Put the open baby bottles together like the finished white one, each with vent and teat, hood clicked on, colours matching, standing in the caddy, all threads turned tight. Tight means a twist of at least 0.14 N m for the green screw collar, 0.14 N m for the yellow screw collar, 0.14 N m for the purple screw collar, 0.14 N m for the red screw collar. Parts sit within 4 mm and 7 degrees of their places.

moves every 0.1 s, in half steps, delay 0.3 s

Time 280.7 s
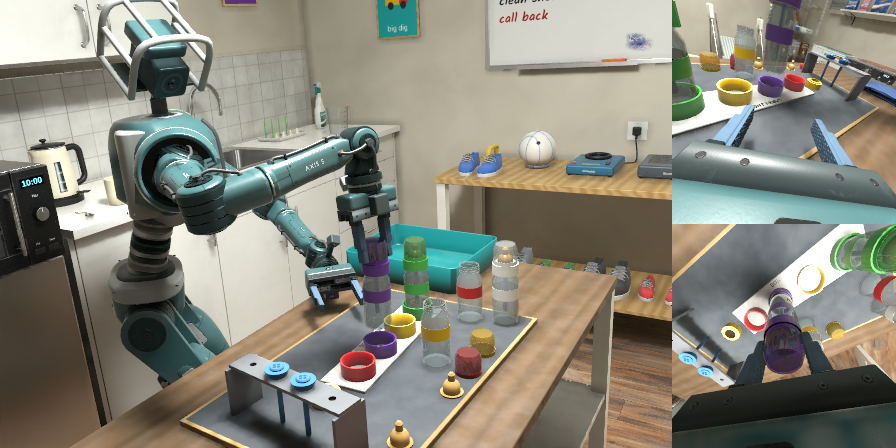C517 R512602528509599488580500560048e442560500 L494638564524520405403500475080e445606678

hold
R499516501
R497532500
R499544499
R499544499
R500532500
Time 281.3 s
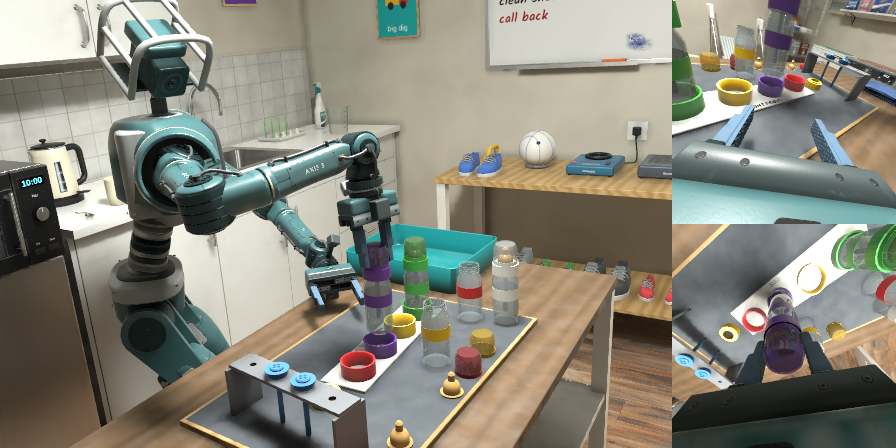C517 R511604528509599488580500560048e441560500 L494638564524520405403500475080e445606678

R500520500500500500510
R500508500
hold
R500500500
R500498500 L500502500
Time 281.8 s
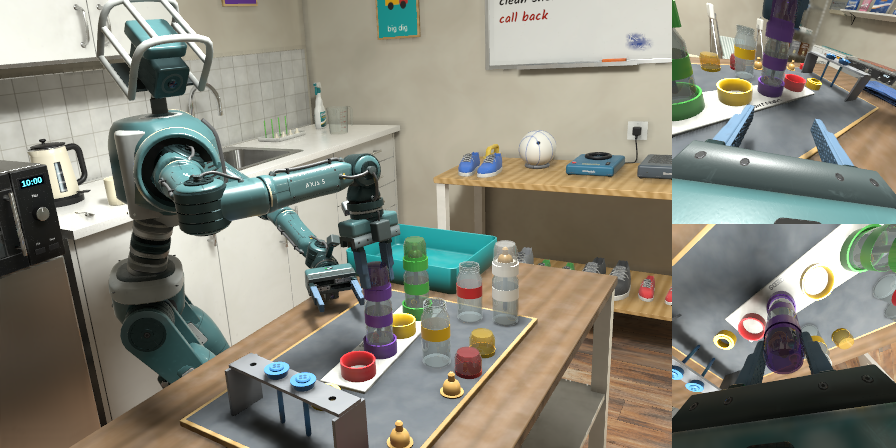C517 R511613528509599488580500560055e440560500 L494638564524520405403500475080e445606678

R500484500 L503506500500494500500
R499462501501500501500 L504510501500488500500
R500434503504500504500 L507510501501480501500
R506416500506500505500 L511508502500474500500
R525430490506500505500 L509506502499476501500
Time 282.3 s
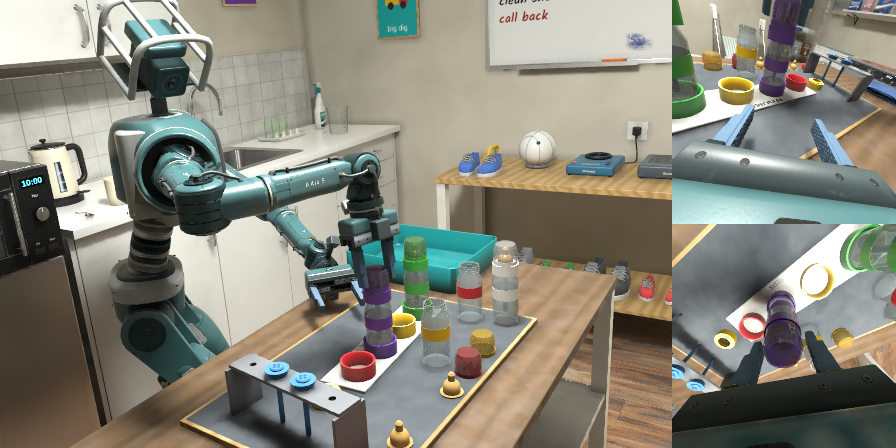C517 R511609528509599488580500560058e440560500 L494640564528520406404500471080e443608677

R547462480506500505500 L507504504500484500500
R571504469506500505500 L504502501500492500500
R588536461506500505500e563518538
R586560461507500507500
R575566468506500505500
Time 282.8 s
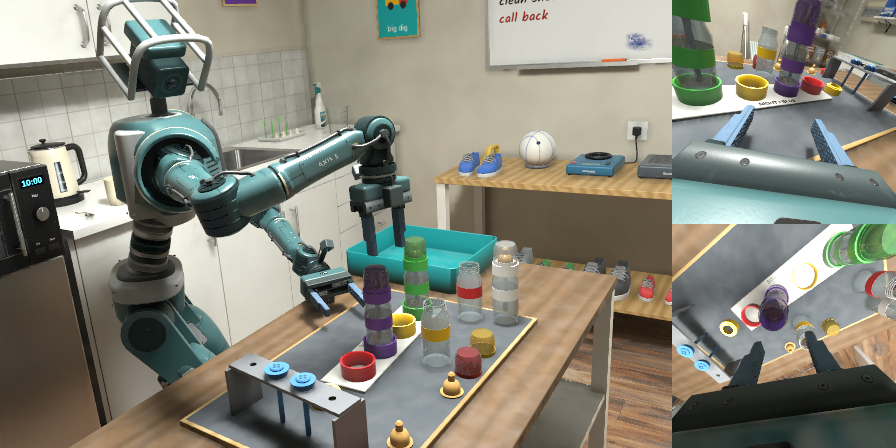C517 R521596524504600494580500560058e451563505 L496641564544520412410500455080e440612677

R546560479503500503500
R521544489501500501500
R505524494
hold
R500502500
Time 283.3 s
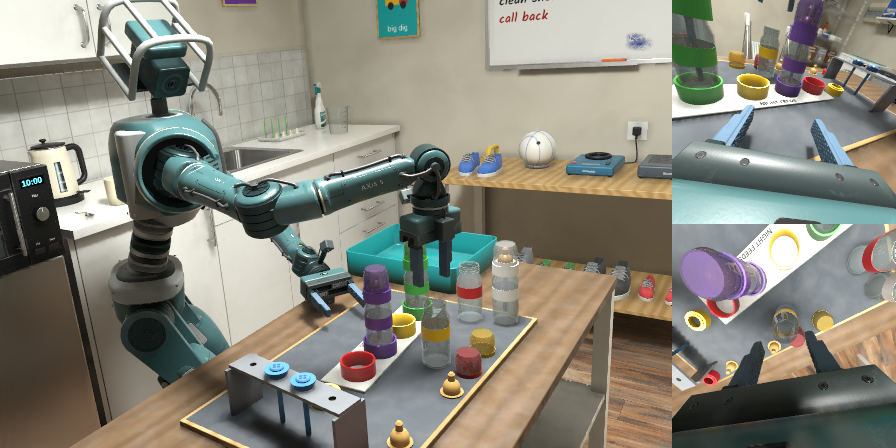C517 R537610517499600500580501560058e463568514 L496641564544520412411499455080e440612677

hold
R500504500
R501516499501500499500
R503530497
R501544499
